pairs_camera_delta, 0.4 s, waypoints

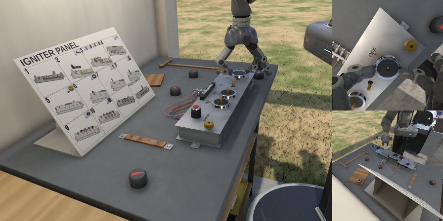R 274 -143 1005, 9 87 49, 99 -15 9, 47, tips 0 -37 158, 30 100 173, 0 34 161, -30 101 173. Base. Camera 428, -8 -89 -46

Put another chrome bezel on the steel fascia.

position x=+1 y=+9 z=+5 rotation rx=+0.0 ry=-0.1 rz=+0.0 grip=-15 thumb thumb_x=+0 thumb_y=+4 thumb_z=-2 index index_x=+0 index_y=+0 index_z=+0 middle middle_x=+0 middle_y=-5 middle_z=-2 ring ring_x=+0 ring_y=+0 ring_z=+0
